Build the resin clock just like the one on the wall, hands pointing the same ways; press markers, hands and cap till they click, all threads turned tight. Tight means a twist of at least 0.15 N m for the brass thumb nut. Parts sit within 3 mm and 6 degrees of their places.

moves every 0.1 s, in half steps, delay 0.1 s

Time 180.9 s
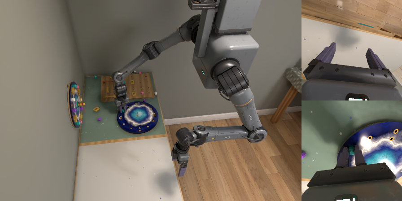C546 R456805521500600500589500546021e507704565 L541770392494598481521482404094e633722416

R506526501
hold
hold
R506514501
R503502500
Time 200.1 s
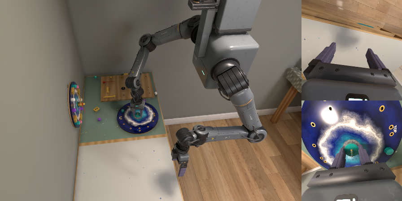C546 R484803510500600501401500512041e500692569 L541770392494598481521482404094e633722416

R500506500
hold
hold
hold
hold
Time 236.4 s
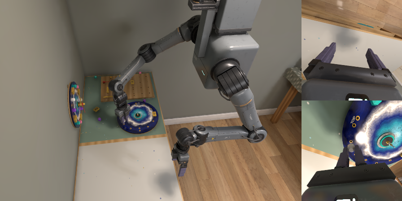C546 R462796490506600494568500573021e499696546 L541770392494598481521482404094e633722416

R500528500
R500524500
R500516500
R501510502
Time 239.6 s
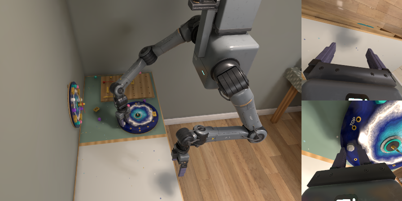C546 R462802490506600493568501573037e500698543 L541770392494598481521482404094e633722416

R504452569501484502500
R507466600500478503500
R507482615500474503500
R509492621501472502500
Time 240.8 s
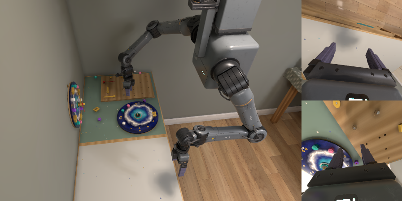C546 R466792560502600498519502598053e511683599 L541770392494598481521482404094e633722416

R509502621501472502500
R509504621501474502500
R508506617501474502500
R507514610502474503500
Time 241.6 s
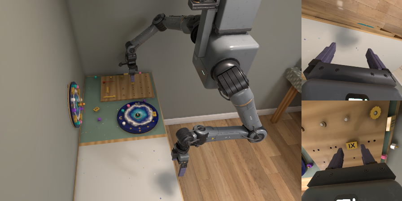C546 R469798603500600500485500599053e523677612 L541770392494598481521482404094e633722416

hold
hold
hold
hold
hold
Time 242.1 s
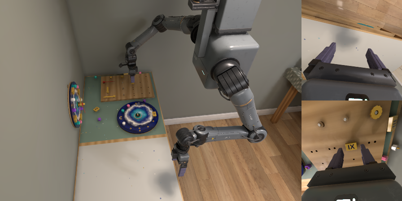C546 R469799603500600500485500599053e523678611 L541770392494598481521482404094e633722416

R499518498500502500500
R498534497
R499534496500502500500
R499522498
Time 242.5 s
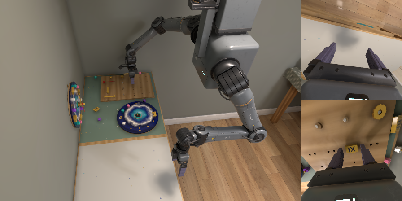C546 R469804603500600500486500599053e521681609 L541770392494598481521482404094e633722416

R500510500
R500504500
hold
R500500500500500500460
R500500500500500500460
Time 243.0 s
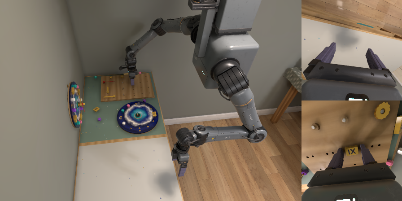C546 R469806603500600500486500599053e521683608 L541770392494598481521482404094e633722416

R500500500500500500460
hold
R500500500500500500460
R500500500500500500490
R500500500500500500490
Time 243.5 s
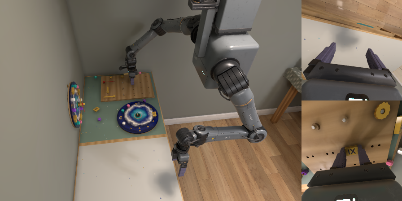C546 R469806603500600500486500599037e521683608 L541770392494598481521482404094e633722416

R500500500500500500490
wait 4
R500486500
R500468497
R502446483
R507432462e512456529
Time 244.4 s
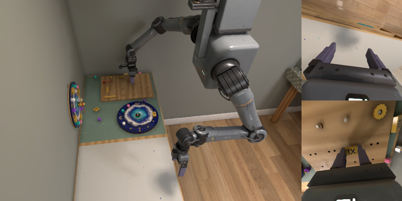C546 R469801602500600500486500599037e522681609 L541770392494598481521482404094e633722416

R513444430
R517466402
R519480388
R517486387
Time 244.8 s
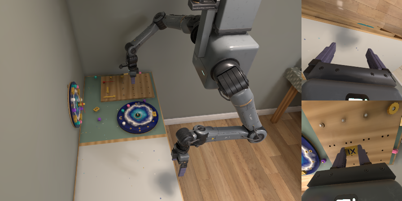C546 R472791585500600500486500599037e523674613 L541770392494598481521482404094e633722416

R517488387
R519490386
R519492386
R520494387e460518453
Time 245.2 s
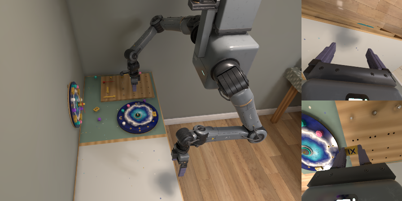C546 R476788560500600500486500599037e518677608 L541770392494598481521482404094e633722416

R519494388
R517496387
R519498386
R519500386
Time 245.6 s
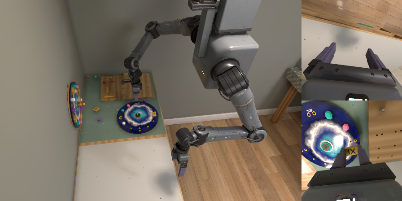C546 R480787535500600500486500599037e509682596 L541770392494598481521482404094e633722416

R519502388
R520504387
R519504386
R517504387
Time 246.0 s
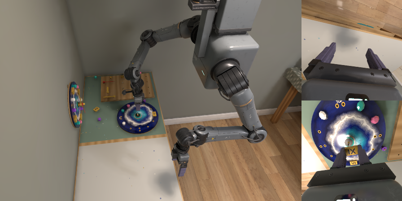C546 R484787510500600500486500599037e502689579 L541770392494598480521482404094e633722416

R517508387
R518514391500498500500
R515526414
R510538443
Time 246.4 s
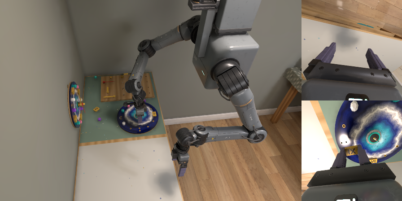C546 R488790486500600500485500599037e498694556 L541770392494598480521482404094e633722416

R505536474
R501526492
hold
R500504500
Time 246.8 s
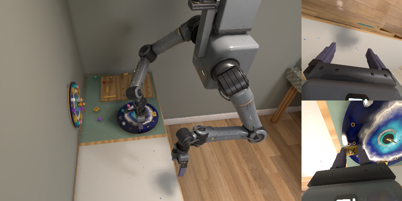C546 R489797481500600500486500599037e500698547 L541770392494598481521482404094e633722416

hold
hold
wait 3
R497512500
R493526500
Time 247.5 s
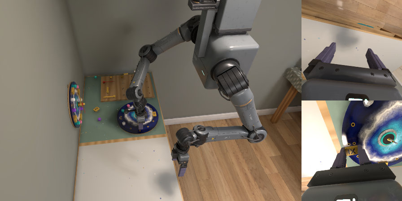C546 R489797481500600500485500599037e500698547 L541770392494598481521482404094e633722416

R494528499
R494522499
R497516500
R500510500
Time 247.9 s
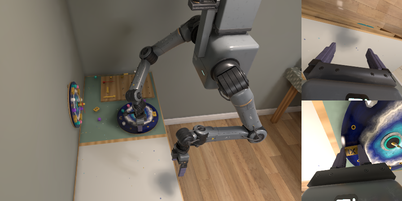C546 R488803481500600500485500599037e501700545 L541770392494598481521482404094e633722416

R503508500
R501510502
R501508502500502500500
hold
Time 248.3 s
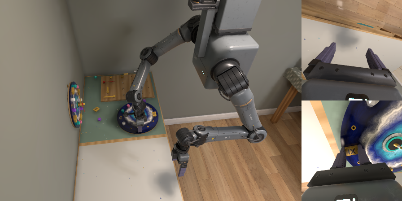C546 R488805481500600500486500599037e502701545 L541770392494598481521482404094e633722416

hold
R502510503
R502518503
R505524504
R505528504
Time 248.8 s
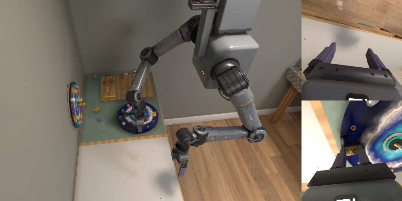C546 R488805480500600500486500599037e502701545 L541770392494598481521482404094e633722416

hold
R504524505
R504514505
R502502503
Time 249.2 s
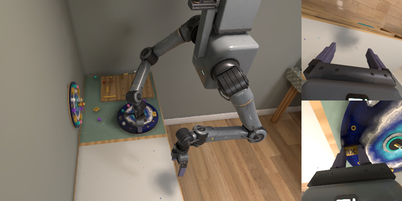C546 R488805480500600500486500599037e502701544 L541770392494598481521482404094e633722416

R502500503
hold
hold
hold
R501500502
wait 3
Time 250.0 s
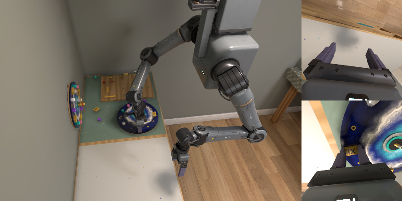C546 R488805480500600500486500599037e502701545 L541770392494598481521482404094e633722416

R500500500
hold
hold
hold
R501500502500500500516
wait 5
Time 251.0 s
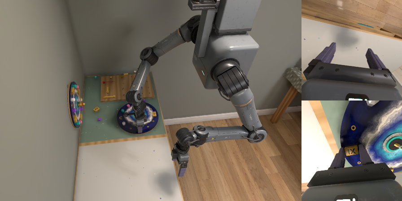C546 R488805481500600500486500599051e502701545 L541770392494598481521482404094e633722416

R499500498
hold
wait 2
R500484500
R502466506500498500500
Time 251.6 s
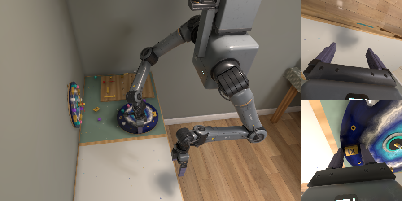C546 R488805481500600500486500599053e502701545 L541770392494598481521482404094e633722416

R499446528503492500500
R499436556504484499484
R497450590508474497500
R498474614510466497500
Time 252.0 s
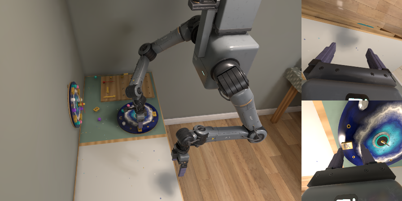C546 R488794487500600501480499598053e499696552 L541770392494598481521482404094e633722416

R499488626510464497500
R499492626510464497500
R499494626510464497500
R498494624510464497500
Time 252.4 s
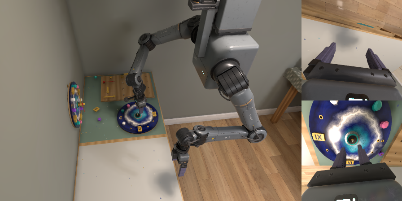C546 R488790513500600509455492589037e499689572 L541770392494598481521482404094e633722416

R497494625512464496500
R497494625511464494500
R497496625511464494500
R499498626511464494500
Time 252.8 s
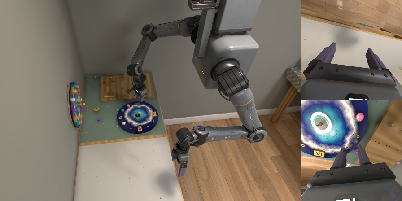C546 R487788540499599517432487572037e504682589 L541770392494598481521482404094e633722416

R498500624511464494500e534464562
R498500624510464493500
R497500625511464492500
R498502627511464492500
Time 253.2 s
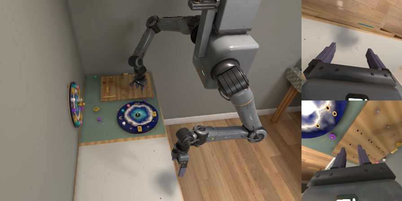C546 R487788568498597524415486550037e512675604 L541770392494598481521482404094e633722416

R498504624511464492500
R499506626510464490500
R497506622510464490500
R497506625513464490500
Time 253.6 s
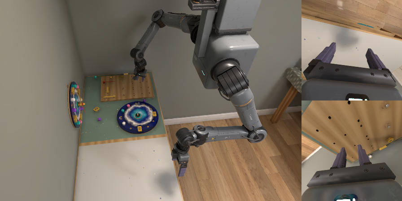C546 R486789595498595531404490524037e522670614 L541770392494598481521482404094e633722416

R498506624513464490500
R497510622510466490500e523488518
R496524611508470491500e509498506
R495534594508476494500
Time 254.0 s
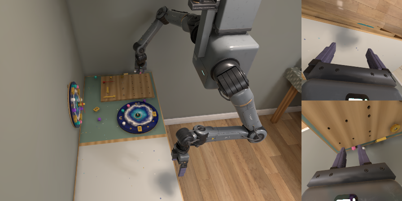C546 R486791623496592538400497497037e528667619 L541770392494598481521482404094e633722416

R499536558505486496500
R498530527502494499500
R498518507
R500506500
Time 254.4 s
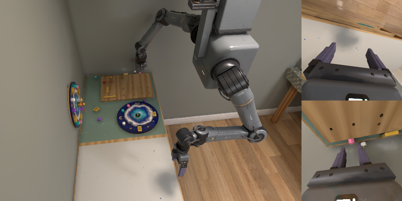C546 R485798637494591541401500486037e527670617 L541770392494598481521482404094e633722416

hold
hold
hold
R498506501492500499500
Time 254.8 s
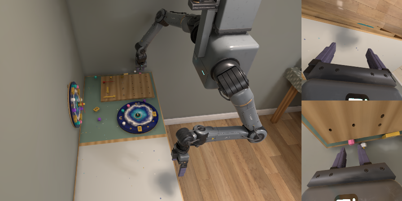C546 R485799637494591541401500485037e527671617 L541770392494598481521482404094e633722416

R498514504480498497500
R499524508476498495500
R497532510478498497500
R496530505486500498500
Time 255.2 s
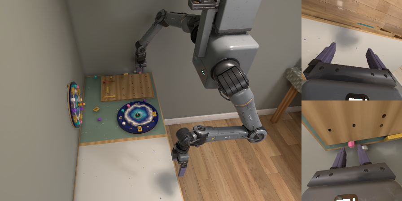C546 R484803639496596529401500485037e527672617 L541770392494598481521482404094e633722416

R498520504494500499500
R498510501
hold
hold
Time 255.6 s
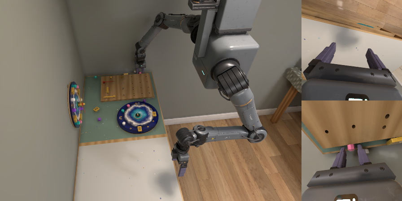C546 R484807639496597524401500484037e526675615 L541770392494598481521482404094e633722416

R500500500500500500463
hold
hold
hold
hold
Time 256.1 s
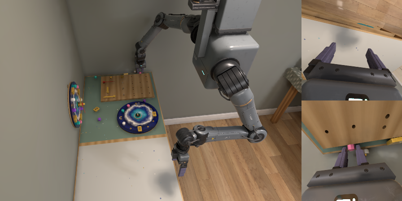C546 R484807639496597524401500484022e526675615 L541770392494598481521482404094e633722416

hold
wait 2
R500484500
R501468494500504500500
R505454476494518502500
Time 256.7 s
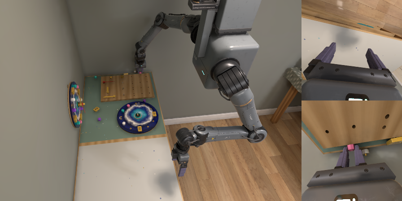C546 R484805639496597524401500484021e526674615 L541770392494598481521482404094e633722416

R511450454488536504500
R516464438482550503500
R516482425480558503500
R517492420478560504500
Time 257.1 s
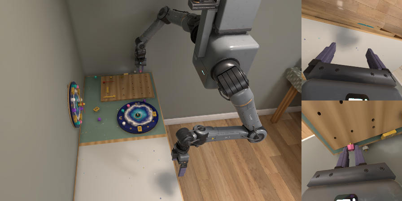C546 R486796631499599517400497509021e532667621 L541770392494598481521482404094e633722416

R517494420479562506500
R517496420478562504500
R514496419478562504500
R514494422479562506500
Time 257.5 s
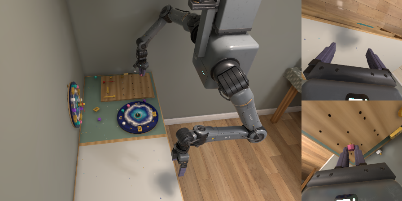C546 R490794613500600501415499553021e536666623 L541770392494598481521482404094e633722416

R514494422478562504500
R516496421477562502500
R514494419477560502500
R514494419476560501500
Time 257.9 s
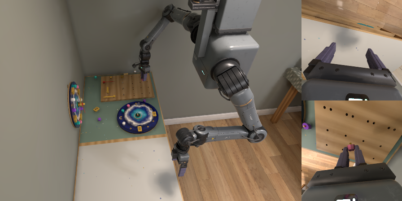C546 R493793595494599486449509585021e540666625 L541770392494598481521482404094e633722416

R513494420476560498500
R514496419475560494500
R514496419474560492500e500504500
R514494419474560489500e496506498
